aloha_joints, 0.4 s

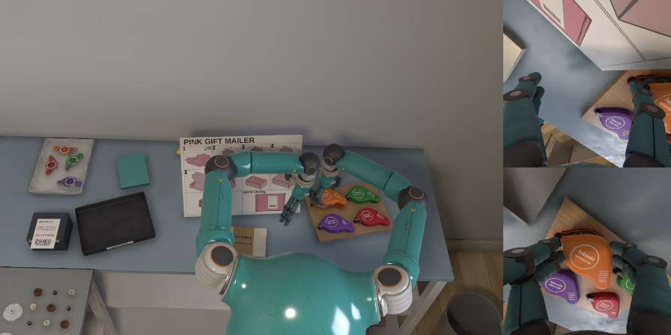R joints 100 41 -74 81 -94 87 -87, 556 -74 50, 1 -2 -100, 85 -53 2, 65, tips 0 -40 145, 12 39 146, -12 44 146. L joints 108 37 -83 88 -81 84 33, 471 14 54, -14 2 -99, 76 -64 -12, 126, tips 0 75 145, 12 -74 147, -12 -74 147. Torso joints 424. Base. Camera -608 90 1652, 61 6 -79, 13 -99 3
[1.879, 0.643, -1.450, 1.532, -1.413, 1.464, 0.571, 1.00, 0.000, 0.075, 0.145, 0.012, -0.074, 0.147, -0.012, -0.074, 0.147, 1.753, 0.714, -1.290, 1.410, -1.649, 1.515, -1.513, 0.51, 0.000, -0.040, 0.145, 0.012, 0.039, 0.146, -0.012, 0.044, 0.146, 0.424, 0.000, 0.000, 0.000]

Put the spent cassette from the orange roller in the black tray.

[1.879, 0.643, -1.450, 1.531, -1.413, 1.464, 0.570, 1.00, 0.000, 0.071, 0.145, 0.012, -0.070, 0.147, -0.012, -0.070, 0.147, 1.755, 0.717, -1.289, 1.414, -1.646, 1.518, -1.512, 0.40, 0.000, -0.017, 0.140, 0.012, 0.020, 0.143, -0.012, 0.025, 0.145, 0.424, 0.000, 0.000, 0.000]
